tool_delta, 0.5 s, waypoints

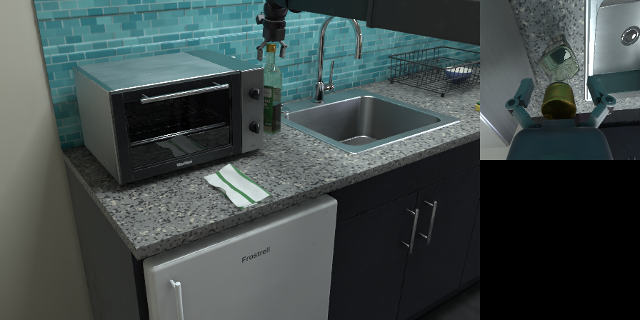R 93 309 1451, -7 99 13, 88 0 47, 70. Camera 553, 0 41 91, 100 1 0

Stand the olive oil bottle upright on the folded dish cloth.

R500499500500500500454
